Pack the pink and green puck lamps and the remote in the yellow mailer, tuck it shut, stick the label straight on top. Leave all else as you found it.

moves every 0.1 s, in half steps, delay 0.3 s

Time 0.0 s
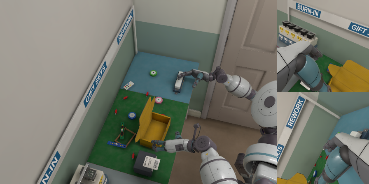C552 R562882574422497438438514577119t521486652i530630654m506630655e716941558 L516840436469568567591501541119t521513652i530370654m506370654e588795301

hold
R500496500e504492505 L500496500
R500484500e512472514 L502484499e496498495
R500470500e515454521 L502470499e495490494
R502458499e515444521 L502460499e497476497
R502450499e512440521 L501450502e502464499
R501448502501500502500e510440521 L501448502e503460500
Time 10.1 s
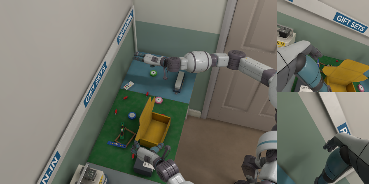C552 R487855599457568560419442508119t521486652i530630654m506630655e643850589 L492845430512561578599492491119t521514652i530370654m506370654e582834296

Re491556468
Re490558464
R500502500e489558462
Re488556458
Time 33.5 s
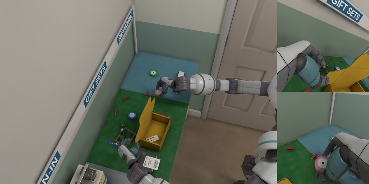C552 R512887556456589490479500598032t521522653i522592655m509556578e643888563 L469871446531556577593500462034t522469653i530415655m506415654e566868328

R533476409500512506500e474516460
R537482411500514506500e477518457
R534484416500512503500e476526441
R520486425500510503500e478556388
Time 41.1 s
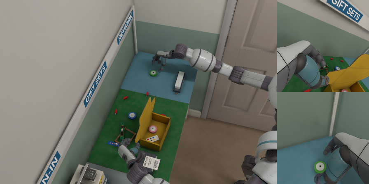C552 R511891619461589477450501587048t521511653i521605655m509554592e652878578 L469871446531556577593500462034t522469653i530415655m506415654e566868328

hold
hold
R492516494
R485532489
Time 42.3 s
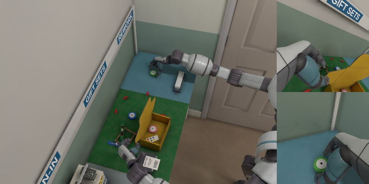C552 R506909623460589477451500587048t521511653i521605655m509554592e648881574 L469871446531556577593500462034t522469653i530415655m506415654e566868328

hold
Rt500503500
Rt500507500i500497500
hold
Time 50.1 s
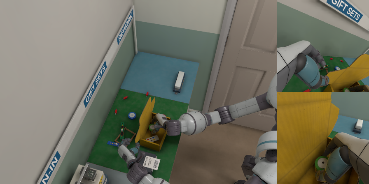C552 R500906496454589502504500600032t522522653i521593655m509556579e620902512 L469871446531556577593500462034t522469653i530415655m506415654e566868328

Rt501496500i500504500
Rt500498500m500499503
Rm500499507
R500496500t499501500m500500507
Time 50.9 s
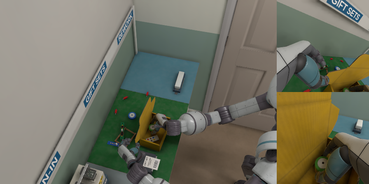C552 R500906496454589502504500600038t522517653i521598655m509555584e620901512 L469871446531556577593500462034t522469653i530415655m506415654e566868328

R509434498501500507500
R514422501500498513500t500498500i500502500m500500501
R530430527499488514500t500495500i500505500e519502544
R545448556495478512500t500493500i500507500e549514576
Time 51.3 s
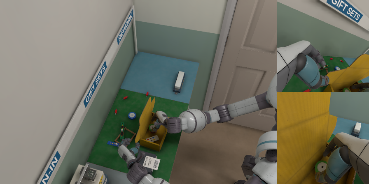C552 R500898496454589502504500600038t521518653i521598655m509554592e617899513 L469871446531556577593500462034t522469653i530415655m506415654e566868328

R553470581492472512500e576524593
R556482591492468512500e593526597
R558488593493466511500e603522599
R556486591493464511500e607514595
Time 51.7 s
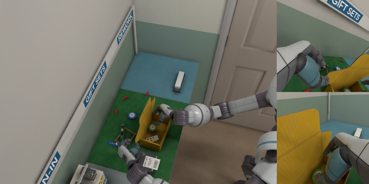C552 R506882501446584497496501600044t521514653i521603655m509554593e621899522 L469871445531555577593500462034t522469653i530415655m506415654e566868328

R551488591491466511500e608506590
R540492587491466511500e603498581
R508502574493468511500e577490563
R477512559493472511500e546486545
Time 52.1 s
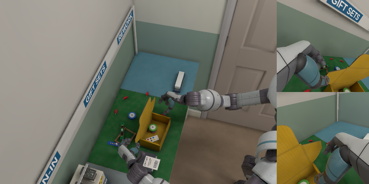C552 R518878519442579478471505595048t521511653i521605655m509554593e642904543 L469871446531556577593501462034t522469653i530415655m506415654e566868328

R462514542494478508500
R465514530497486505500
R479508515498494504500
R494504505498498501500
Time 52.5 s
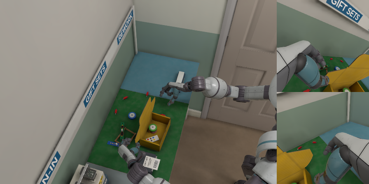C552 R521878534444573461449506585048t521511653i521605655m509554593e659902557 L469871446531556577593501462034t522469653i530415655m506415654e566868328

hold
hold
hold
hold
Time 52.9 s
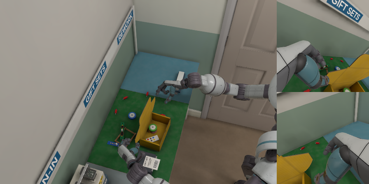C552 R517879538445571455442507581048t521511653i521605655m509554593e660901559 L469871446531556577593500462034t522469653i530415655m506415654e566868328

R497502500
hold
hold
hold
Rt500499500i500501500m500500501
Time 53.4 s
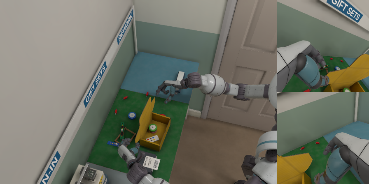C552 R517879538445571455442507582048t521511653i521605655m509554593e659901558 L469871446531556577593500462034t522469653i530415655m506415654e566868328

Rt500494501i502508501m499501514
Rt500485501i505512501m498513538
Rt501484500i507519499m497548555
Rt500483498i506513499m498571544
Rt500489498i504509499m499560521
Ri502505499m500527503
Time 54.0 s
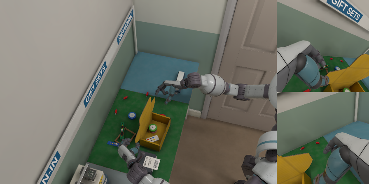C552 R516880538445571456442507582055t521507654i522611656m508554602e659901558 L469871446531556577593500462034t522469653i530415655m506415654e566868328

Rm500511499
hold
R497498500498496501500t500504501i500496501m500497500
R496496501497492503500t500507501i500492501m500491500
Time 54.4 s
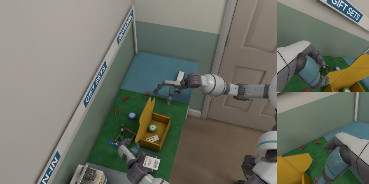C552 R516880538445571455442507582119t521487652i530628654m505626655e659901558 L469871446531556577593500462034t522469653i530415655m506415654e566868328

R491492505497484505500t500510501i500489501m500488500
R487488506496478508500t500511500i500490500m500489500
R482486507494472508500t500511500i500490500m500489500
R481486508492468509500t500510500i500490500m500489500
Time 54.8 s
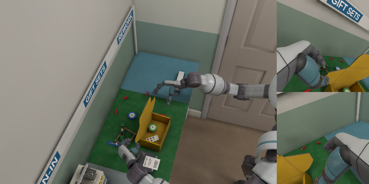C552 R516879538446570453440507580113t522491653i530624655m505624655e660900559 L469871446531556577593500462034t522469653i530415655m506415654e566868328

R479484510493468511500t500510500i500490500m500489500
R479482510492468512500t500511500i500490500m500489500
R479484510491468511500t500511500i500490500m500489500
R481486508492470509500t500510500i500490500m500489500
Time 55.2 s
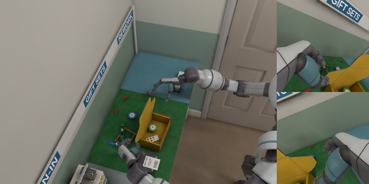C552 R513876538451566443427506568089t522503653i530612655m505612654e660896564 L469871446531556577593501462034t522469653i530415655m506415654e566868328

R484488506495476510500t500510500i500489500m500489500
R488490505495484507500t500509500i500489500m500489500
R493494504497490503500t500509500i500494500m500495500
Rt500508500i500495500m500496500
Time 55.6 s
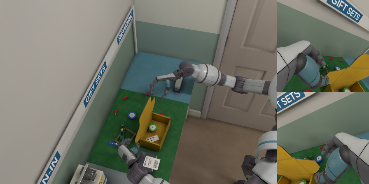C552 R509872540464558427411502546059t522517653i530598655m506596655e656891568 L469871446531556577593500462034t522469653i530415655m506415654e566868328

Rt500501499i500496499
Rt500499500i500497500m500499500
Rt500501500i500499500
Rt500503500i500498500m500499500
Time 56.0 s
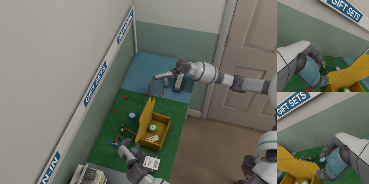C552 R507871540469556423408501538038t522528653i530588655m506587655e653890568 L469871446531556577593500462034t522469653i530415655m506415654e566868328

Rt500501500i500500499m501500500
Rt500501500m501500500
R503498500i500501500m500501500
hold
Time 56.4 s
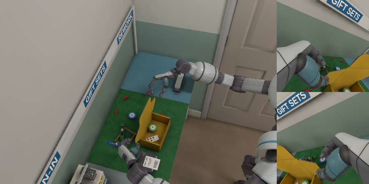C552 R507871540468556423408501538035t522529653i530585655m506585655e654890568 L469871446531556577593500462034t522469653i530415655m506415654e566868328

R500500500
hold
R499500498t500501500i500499500m500498500 L501500502t500499500i500502500m500501500
R494500484m500499500 L508502512t500498500m500501500
R490500469t500506499i500497499m500498499 L514506525499500498500t500494499i500504499m500502500
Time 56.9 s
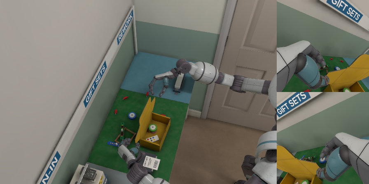C552 R508871540468556423408501538035t522530653i530585654m506586655e654890568 L469871446531556577593501462034t522469653i530415655m506415654e566868328

R487506463t499502500i500498500m500497500 L516512531t499498500i500503500m500502500
R486512465t499504500i500496500m500495500 L516516531t499496500i500504500m500504500
R488518468 L513518528m500504500
R492516475t500503500i500497500m500497500 L509516523t500497500m500501500
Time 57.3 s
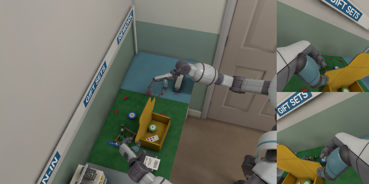C552 R506871536468556423408501538030t522533653i530583654m506584654e652890567 L471872449532556577593500462028t522466653i530418654m506416654e566869328

R496510485t501504499 L506508513t501491498i500506498m500503499
Rt500499500i500500501 Lt500501500i500499500m500499500
Rt500499500i500500501 L500500500t500496499i500502500m500502500
Rt500505499i500496499m500498499 Lt500503501i500498501m500500501
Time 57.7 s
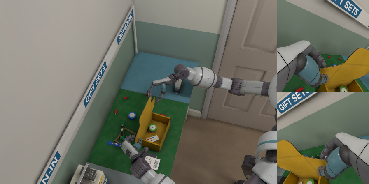C552 R504874530469556423408501538023t521536653i530579654m506579654e650892564 L474876455532556577593500462022t521463653i530421654m506419654e566871330

Rt500499500i500497499m500499500 Lt500498501i500503501m500504501
Rt500502501i500495500m500496500 Li500504500m500505500
Rt500501501m500496501 Lt500496500i500505500m500506500
Ri500496500m500495500 Lt500495500i500506500m500506500
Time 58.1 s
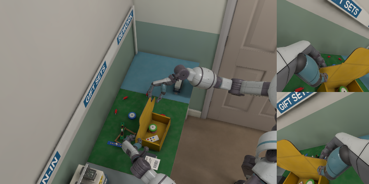C552 R504874530468556423408501538018t521539652i530577654m506578654e650893563 L474876455532556577593500462018t522460653i530423654m506421655e566871331

Rt500505500i500494500m500495500 Li500505500m500505500
Rt500505500m500495500 Lt500496500i500506500m500506500
Rt500505500i500495500m500495500 Lt500496500i500506500m500506500
Rt500505500i500494500m500495500 Lt500496500m500505500
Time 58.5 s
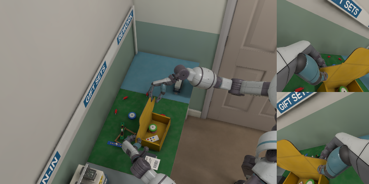C552 R504874530468556423408501538013t522540653i530573655m506573655e650893563 L474876455532556577593500462008t522456653i530429655m506428655e566871331

Rt500505500m500495500 Lt500498499i500503499m500501499
Rt500505500 Lt501491497i500506497m500502498
Rt500506498i500495498m500498499 L500500500t501484494i499510496m500504497
Rt501512495i500491496m500497497 Lt502482493i499511495m500505497
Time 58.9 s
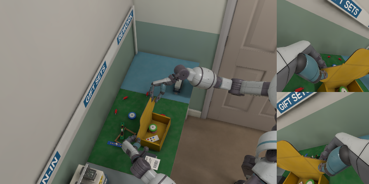C552 R504874530468556423408501538002t522545653i530567655m506568655e650893563 L474876455532556577593500462000t522454654i530433655m506433655e566871331

Rt502518493i499488495m500495496 Lm500506498
Lt502484494i500511495
Ri499488495m501494497
Rm501494498 Li500511496m501505497
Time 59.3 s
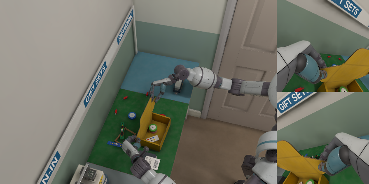C552 R504874530468556423408501538000t522547653i530565655m506566654e650893563 L474876455532556577593500462000t522452653i529434654m506433654e566871331

hold
hold
R507500496500514500500 L509500495500486500500
R516500491500530500500 L518500493500470500500
R525500486500536500500 L528498492500464500500e531482447
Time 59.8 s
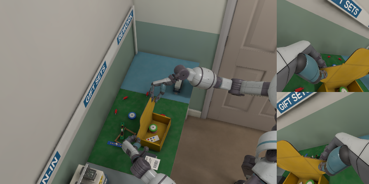C552 R504874530468556423408501538000t522547653i530565655m506566654e650893563 L474876455532556577593500462000t522452653i530434654m506434654e566871331

R524500485500536500500e528536471 L529500494502466499500
R520500483500534500500 L527500498502466499500
R519500479500534500500 L528502502500464500500
R519500473502536499500 L531500505500464500500
